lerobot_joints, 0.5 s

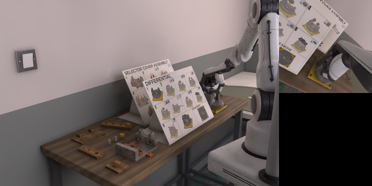R joints 43 19 108 43 49 -109, 573 -289 962, 8 2 -100, 97 24 8, 1, tips 26 50 154, 26 83 156, 9 63 99, -14 58 88, -31 58 79. Torso joints 515. Base. Camera -458 970 1457, 77 -57 -29, -60 -80 -2
{"j1.pos": 43.2, "j2.pos": 19.1, "j3.pos": 107.7, "j4.pos": 42.8, "j5.pos": 49.3, "j6.pos": -109.3, "grip.pos": 1, "thumb_x.pos": 25.8, "thumb_y.pos": 50.4, "thumb_z.pos": 153.7, "index_x.pos": 25.7, "index_y.pos": 82.5, "index_z.pos": 156.5, "middle_x.pos": 9.1, "middle_y.pos": 62.7, "middle_z.pos": 99.1, "ring_x.pos": -13.7, "ring_y.pos": 57.9, "ring_z.pos": 88.5, "little_x.pos": -30.6, "little_y.pos": 58.4, "little_z.pos": 79.4, "t1.pos": 515.5, "forward.pos": 0.0, "left.pos": 0.0, "turn_left.pos": 0.0}

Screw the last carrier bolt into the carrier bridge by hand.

{"j1.pos": 43.2, "j2.pos": 19.2, "j3.pos": 107.8, "j4.pos": 42.9, "j5.pos": 49.2, "j6.pos": -109.3, "grip.pos": 0, "thumb_x.pos": 10.2, "thumb_y.pos": 55.0, "thumb_z.pos": 153.9, "index_x.pos": 39.4, "index_y.pos": 78.0, "index_z.pos": 156.7, "middle_x.pos": 9.0, "middle_y.pos": 62.7, "middle_z.pos": 99.2, "ring_x.pos": -13.8, "ring_y.pos": 57.9, "ring_z.pos": 87.7, "little_x.pos": -30.3, "little_y.pos": 58.4, "little_z.pos": 79.5, "t1.pos": 515.4, "forward.pos": 0.1, "left.pos": 0.0, "turn_left.pos": 0.0}
